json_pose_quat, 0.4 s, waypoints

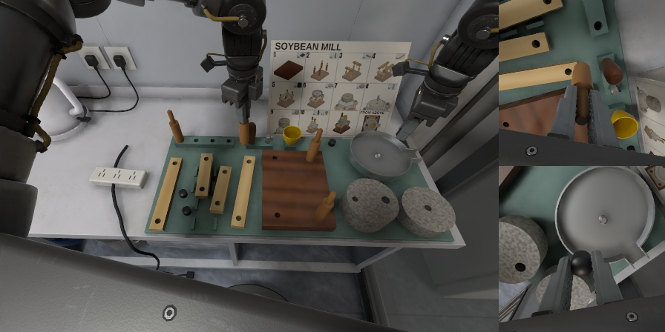R 589 -278 962, 0 1 -100, 94 -34 0, 22. L 567 127 954, 0 0 -100, 94 -33 0, 13. Base. Head 12 55. Camera 121 15 1378, 56 12 -82, 21 -98 0
{"right": {"position": [0.589, -0.278, 0.962], "rotation": [0.002, -0.818, -0.575, -0.002], "gripper": 0.022}, "left": {"position": [0.567, 0.127, 0.954], "rotation": [0.003, -0.815, -0.580, 0.000], "gripper": 0.013}, "base": [0.000, 0.000, 0.000], "head": [0.211, 0.960]}

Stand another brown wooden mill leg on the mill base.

{"right": {"position": [0.589, -0.278, 0.961], "rotation": [0.003, -0.818, -0.575, -0.002], "gripper": 0.000}, "left": {"position": [0.559, 0.035, 0.947], "rotation": [0.001, -0.815, -0.580, 0.000], "gripper": 0.000}}
